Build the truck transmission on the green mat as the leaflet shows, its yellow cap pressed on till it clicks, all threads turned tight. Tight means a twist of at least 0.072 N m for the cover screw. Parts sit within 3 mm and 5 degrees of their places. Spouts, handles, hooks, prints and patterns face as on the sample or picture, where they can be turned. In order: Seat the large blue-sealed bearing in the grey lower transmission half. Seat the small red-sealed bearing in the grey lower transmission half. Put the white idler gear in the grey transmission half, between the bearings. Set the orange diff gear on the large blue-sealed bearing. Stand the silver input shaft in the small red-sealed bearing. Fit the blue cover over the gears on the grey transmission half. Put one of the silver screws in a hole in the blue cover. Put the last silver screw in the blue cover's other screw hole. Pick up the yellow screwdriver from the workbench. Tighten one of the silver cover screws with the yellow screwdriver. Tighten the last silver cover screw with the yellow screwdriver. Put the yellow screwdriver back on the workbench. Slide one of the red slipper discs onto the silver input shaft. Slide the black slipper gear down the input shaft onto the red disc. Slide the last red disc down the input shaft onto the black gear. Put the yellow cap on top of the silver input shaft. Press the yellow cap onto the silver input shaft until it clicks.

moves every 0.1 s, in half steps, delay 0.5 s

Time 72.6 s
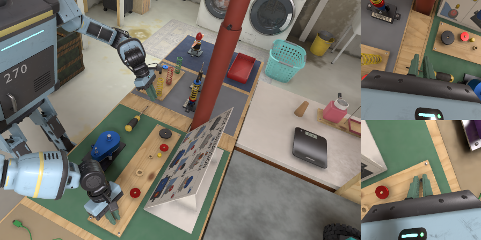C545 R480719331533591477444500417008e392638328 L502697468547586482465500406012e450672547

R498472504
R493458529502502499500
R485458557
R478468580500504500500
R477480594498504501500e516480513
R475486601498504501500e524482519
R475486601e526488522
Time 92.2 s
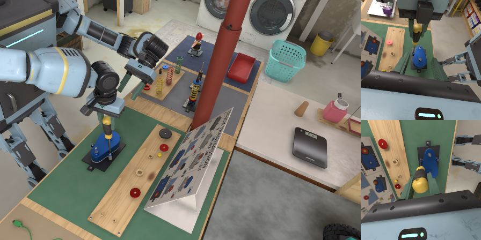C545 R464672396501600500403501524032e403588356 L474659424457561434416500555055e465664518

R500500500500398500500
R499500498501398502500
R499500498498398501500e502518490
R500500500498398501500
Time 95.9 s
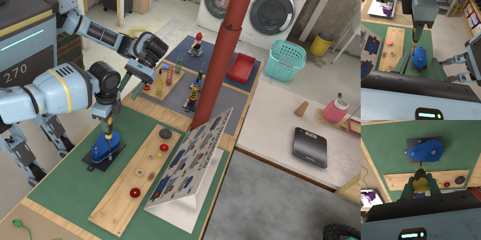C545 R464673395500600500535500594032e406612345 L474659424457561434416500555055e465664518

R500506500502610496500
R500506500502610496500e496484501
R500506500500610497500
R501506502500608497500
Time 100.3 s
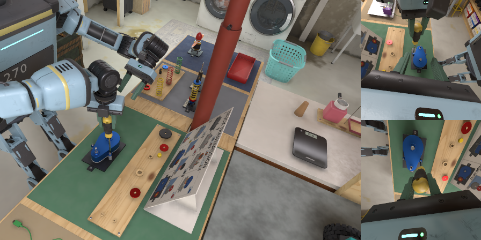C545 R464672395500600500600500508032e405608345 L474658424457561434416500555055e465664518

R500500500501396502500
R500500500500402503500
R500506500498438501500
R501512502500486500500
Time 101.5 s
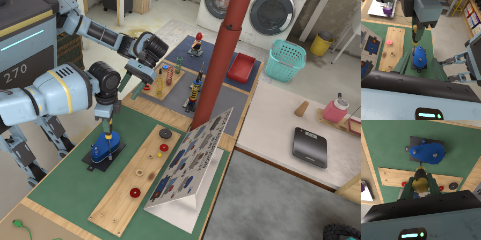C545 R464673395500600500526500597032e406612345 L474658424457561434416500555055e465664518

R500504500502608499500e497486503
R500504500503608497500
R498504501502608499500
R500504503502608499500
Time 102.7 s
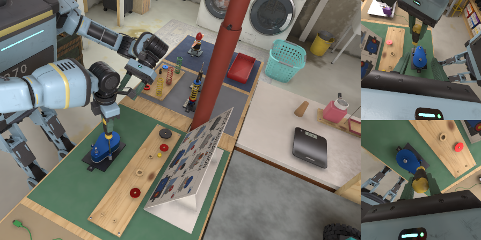C545 R463673395499600500548500412032e405604347 L474659424457561434416500555055e465664518

R503504500502608499500e499478511
R501504502500610497500
R501504502499610498500
R503504500500600500500
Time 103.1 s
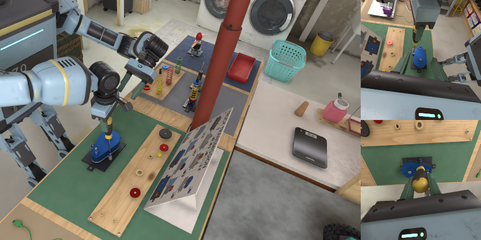C545 R463673395500600500458500409032e404599349 L474658424457561434416500555055e465663518

R503504500500562500500
hold
hold
R500504500500500500500
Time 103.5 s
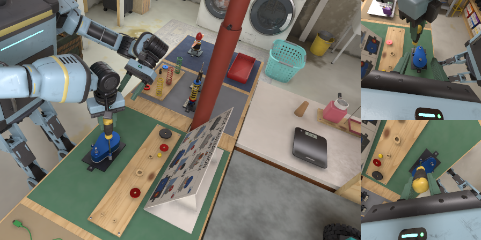C545 R464673396500600500405500470032e404595352 L474659424457561434416500555055e465664518

hold
R500504500500496500500
R499498498500484500500
R499492498500464500500
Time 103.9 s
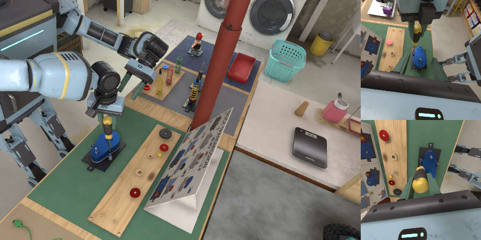C545 R464673396500600500400500508032e404593353 L474658424457561434416500555055e465664518

R499490498500434500500
R500496500500408500500
R500500500500396500500e501518489
R500500500500396500500
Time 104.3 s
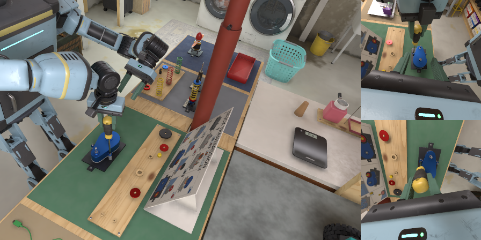C545 R464673396500600500400500506032e404593353 L474658424457561434416500555055e465664518

R500498500498396501500
R499502498498394501500
R499500498500394500500
R499500498500394500500
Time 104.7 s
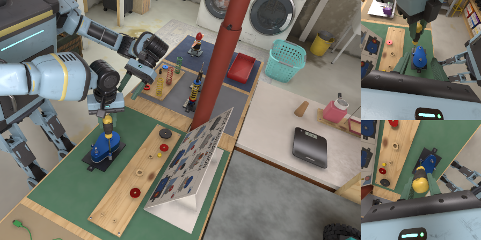C545 R464672396500600501412500452032e404597350 L474658424457561434416500555055e465664518

R502498499498394501500e502512496
R500500500498396501500
R500500500498396501500
R502500499498394501500
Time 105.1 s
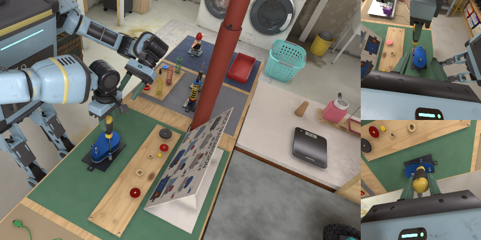C545 R464672395500600500473500404032e404601347 L474658424457561434416500555055e465664518

R502500499498394501500
R502500499501394502500e502510496
R500500500500394503500
R502500499498396501500
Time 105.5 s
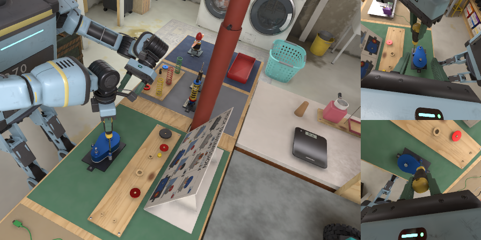C545 R463672395500600500551500414032e405605346 L474658424457561434416500555055e465664518

R501498502500396500500
R501500502500394500500
R500500500498394501500e502508499
R502500499498394501500
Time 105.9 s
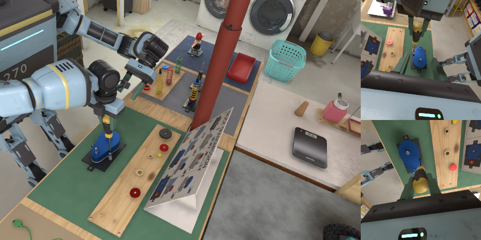C545 R464672395500600500597500477032e405608345 L474659424457561434416500555055e465664518

R501500502498394501500
R501500502498396501500
R501500502498396501500e500506500
R501500502500402500500
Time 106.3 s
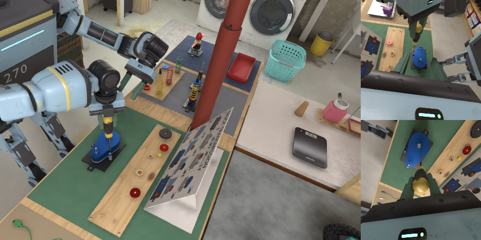C545 R464672395500600500589500546032e405610345 L474658424457561434416500555055e465664518

R500506500500438500500
R500514500500486500500
R500510500500542500500
R500506500500588500500
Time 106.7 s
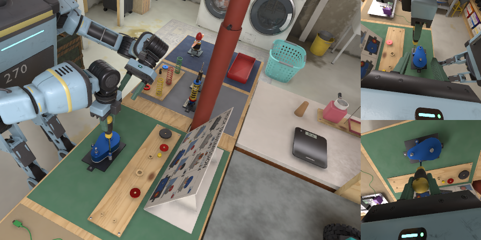C545 R464672395500600500519500598032e406613344 L474658424457561434416500555055e465664518

R500504500502606499500
R500504500502610499500e498486501
R500504500502610499500
R500504500502610499500
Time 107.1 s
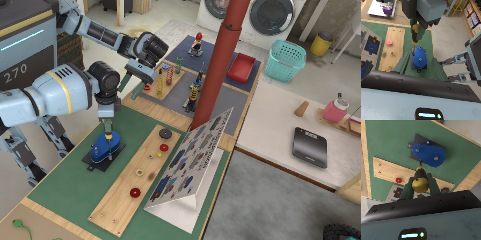C545 R464673395500600500488500599032e406614344 L474658424457561434416500555055e465664518

R498504501503610497500
R498504501502610496500
R498504501503610497500e497486503
R501504502503612497500
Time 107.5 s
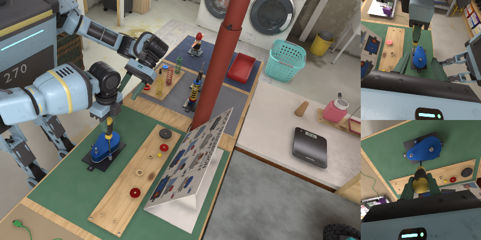C545 R464673395500600499562501578032e406612345 L474659424457561434416500555055e465664518

R501504502502612499500
R501504502500610497500
R500504503502608496500
R500504503502608496500e497482503
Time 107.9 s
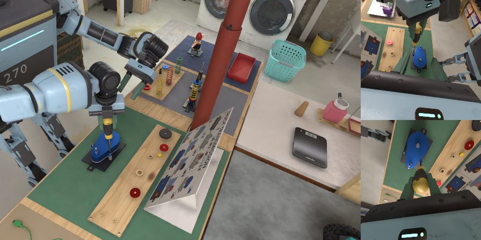C545 R464673395500600499600500508032e406609345 L474658424457561434416500555055e465664518

R501504502500610497500
R501504502500610497500
R501504502500610497500
R501504502500610497500
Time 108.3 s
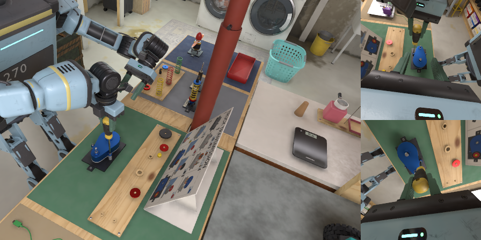C545 R463673395499600499572501431032e405607346 L474659424457561434416500555055e465664518

R503504500500608497500e496478508
R503504500500608497500
R503504500500610497500
R503504500500610497500
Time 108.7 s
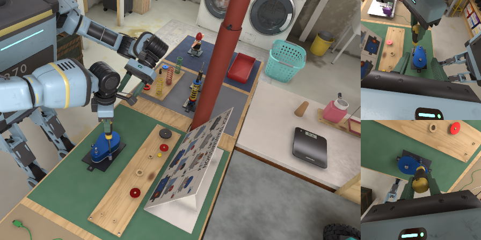C545 R463673395499600500498500400032e405603347 L474658424457561434416500555055e465664518

R503504500500610497500
R503504500499602498500e498476517
R502504499500564500500
hold
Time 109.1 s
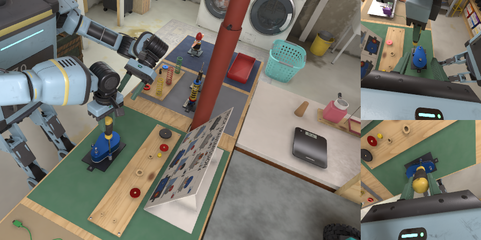C545 R463673395499600501433500426032e404600349 L474658424457561434416500555055e465664518

hold
R500504500
R500504500499498498500
R500498500500484500500
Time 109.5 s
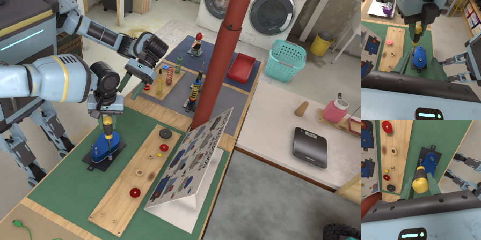C545 R464673396500600501400500504032e404595352 L474658424457561434416500555055e465663518

R500492500500466500500
R500490500500436500500
R499496498500408500500
R499500498500396500500
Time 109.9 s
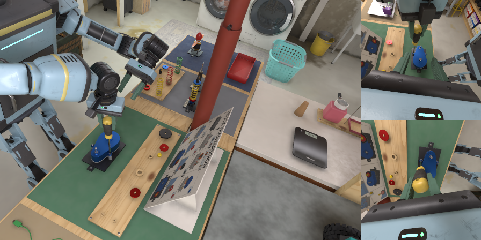C545 R464673396500600501400500508032e404595352 L474658424457561434416500555055e465664518

R500500500498394501500
R500500500498394501500e503514495
R499500498500396500500
R499498498500396500500
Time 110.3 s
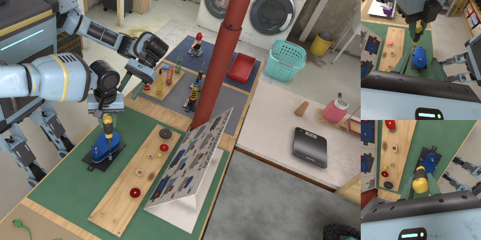C545 R464672396500600501404501471032e404596350 L474658424457561434416500555055e465664518

R499498498498394501500
R500500500498394501500
R502500499500394500500e502512496
R502500499498394501500
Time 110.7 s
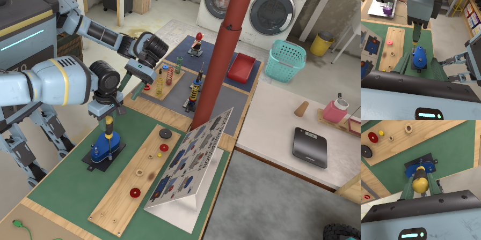C545 R464672395500600501455500411032e404600348 L474659424457561434416500555055e465664518

R502500499498396501500
R500502500498396501500
R502500499498394501500
R502500499500394503500e500510497
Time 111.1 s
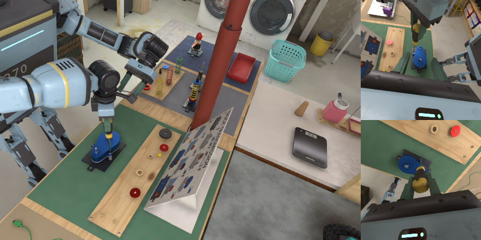C545 R464672395499600500542500409032e405605346 L474658424457561434416500555055e465664518

R502500499501394502500
R501500502500394500500
R501500502498396501500
R501500502498396501500
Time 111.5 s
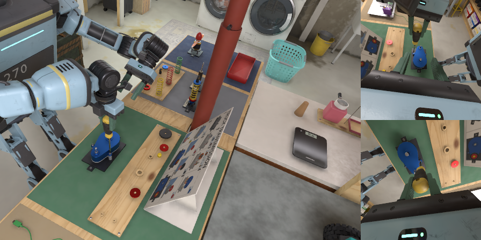C545 R464672395500600499595500468032e405609345 L474658424457561434416500555055e465664518

R501500502498394501500e500506500
R500500500498394501500
R500498500498394501500
R500502500498394501500
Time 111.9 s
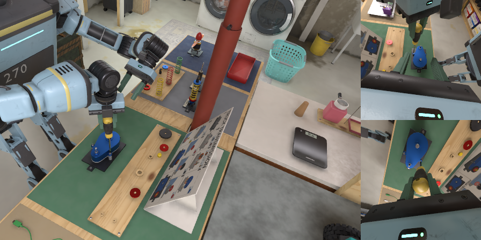C545 R464672395500600499593500537032e406611345 L474658424457561434416500555055e465664518

R501500502500402500500
R501506502500440500500
R500512500500486500500
R500510500500542500500e501494502
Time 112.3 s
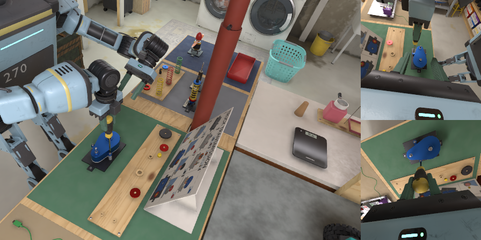C545 R464672395501600499529501596032e406613344 L474658424457561434416500555055e465664518

R499508498500588500500e501490502
R499508498500608500500e501492502
R499508498503610500500e500494503
R502506499502610499500e498492501
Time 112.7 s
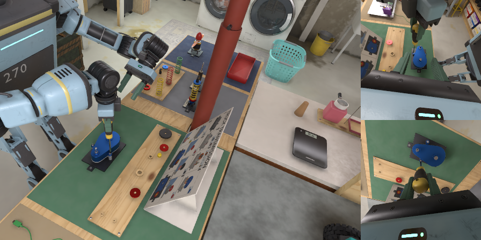C545 R464673395502600500484500599032e406615344 L474658424457561434416500555055e465663518

R500506500500610497500
R500506500500610497500
R500506500502610499500
R499506498503610497500e497490500
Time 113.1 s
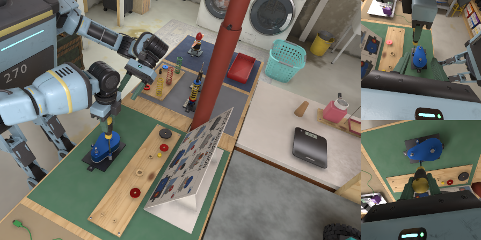C545 R464673395500600499553501585032e406613345 L474658424457561434416500555055e465664518

R498506501502610496500
R498506501500610497500
R501506502502610499500
R501506502502610499500e497486503
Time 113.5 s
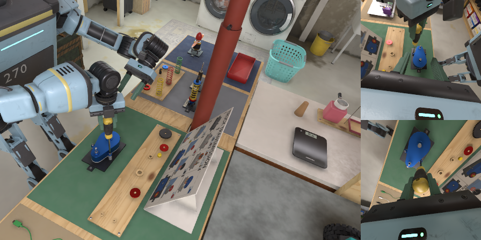C545 R464673395499600499598501518032e406611345 L474658424457561434416500555055e465664518

R501506502500610497500
R500506503500610497500
R501506502500610497500
R501506502500610497500e495482504
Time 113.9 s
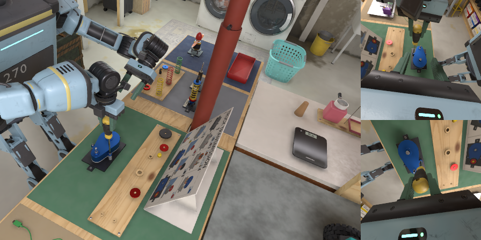C545 R463673395499600499580501439032e406609346 L474658424457561434416500555055e465664518

R501506502500610497500
R501506502500610497500
R501506502500610497500
R503506500500610497500e496478508
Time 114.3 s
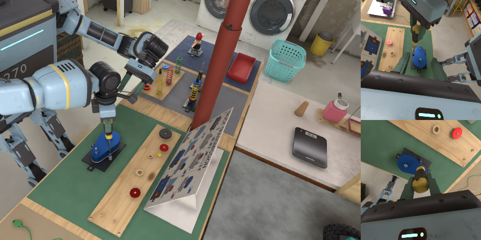C545 R463673395499600500509500400032e405605347 L474658424457561434416500555055e465664518

R503506500502610499500
R503506500500612497500
R501506502500604497500
R502506499502564499500
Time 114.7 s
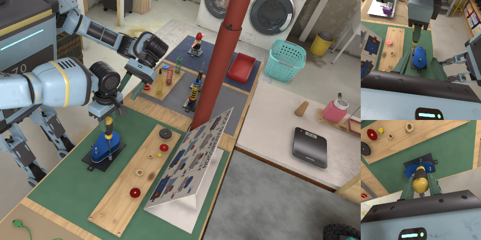C545 R463673396499600501433500426032e405602348 L474658424457561434416500555055e465664518

hold
R502506499500504500500
hold
R500506500499498498500
